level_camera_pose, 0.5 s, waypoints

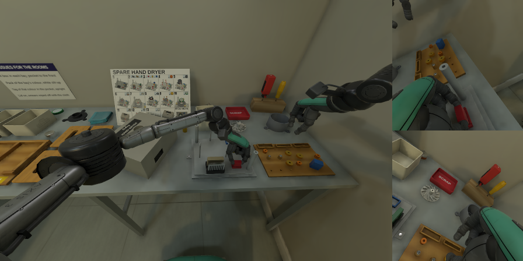R 341 288 345, -1 100 0, 4 1 100, 12, tips 15 28 124, 15 66 126, 7 43 74, -10 40 66, -21 40 59. L 164 434 308, 3 96 -26, -100 2 -4, 10, tips 16 -32 123, 16 -67 125, 7 -45 63, -10 -43 56, -22 -42 51. Base. Camera 480, 0 66 75, 100 0 0
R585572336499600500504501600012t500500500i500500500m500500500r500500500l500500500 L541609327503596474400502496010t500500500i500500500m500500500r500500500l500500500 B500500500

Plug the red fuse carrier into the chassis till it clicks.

R585572337499600499504501600012l500500499 L540613328502596474400501496000t506460479i507544476
